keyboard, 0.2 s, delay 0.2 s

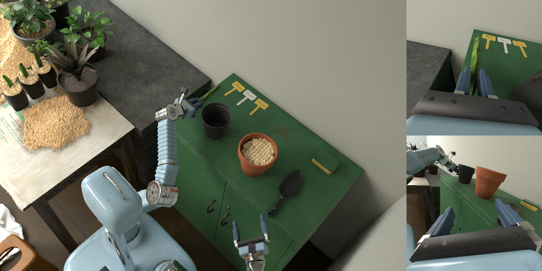R 224 1369 531, -8 7 99, 90 -42 10, 94. L 34 1393 1098, 58 48 66, 75 2 -67, 20. Camera 2332, 3 83 55, 100 -4 0

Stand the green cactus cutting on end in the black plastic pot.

L> r1 x20
